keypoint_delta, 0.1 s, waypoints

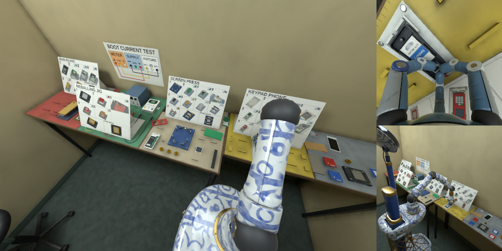R 453 713 434, -4 100 2, 0 -2 100, 10, tips 0 -16 133, 9 5 130, -11 8 133. Base. Camera 726, 0 77 64, 100 0 0

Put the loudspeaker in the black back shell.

R500500501499500509499501489t500504498i500500500m502495498 B500500500
